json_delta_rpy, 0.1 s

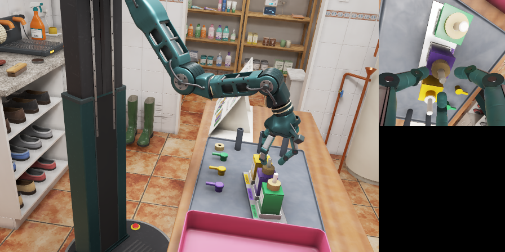R 594 59 157, -11 -5 -99, -92 -36 12, 49, tips 0 -33 152, 28 16 152, -29 17 152. Base. Camera 885 -862 692, -49 76 -44, 82 57 7

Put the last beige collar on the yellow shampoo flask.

{"arm": {"position": {"x": -8.3, "y": 5.6, "z": 9.1}, "rotation": {"roll": 1.0, "pitch": -5.5, "yaw": 3.1}}}
